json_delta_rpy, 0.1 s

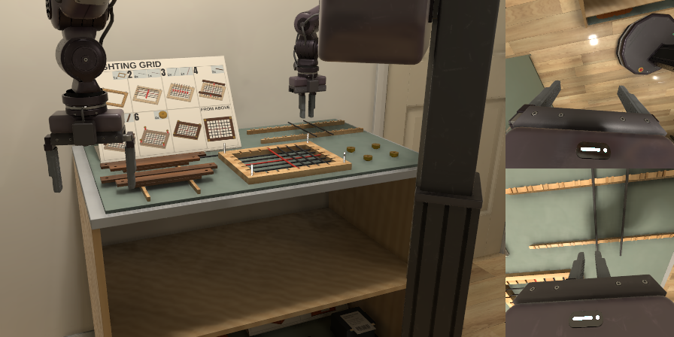R 324 -586 93, -1 1 -100, -73 -68 0, 20. L 450 328 162, 0 0 -100, -88 -47 0, 110. Base. Camera -87 990 463, 34 -88 -32, -94 -35 0

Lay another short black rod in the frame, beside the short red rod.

{"right": {"position": {"x": -0.2, "y": -22.5, "z": -0.1}}}
